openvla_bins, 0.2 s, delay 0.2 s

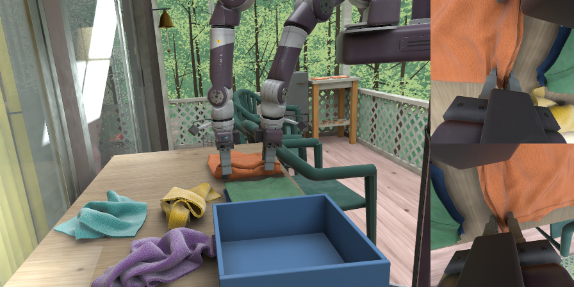R 161 62 1015, -3 93 37, -6 -37 93, 26. L 33 76 1006, 9 96 25, 6 25 -97, 27. Base. Camera 373, -8 -96 -26

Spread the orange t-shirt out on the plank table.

128 130 124 126 128 127 95 128 129 124 128 128 128 94 128 128 128
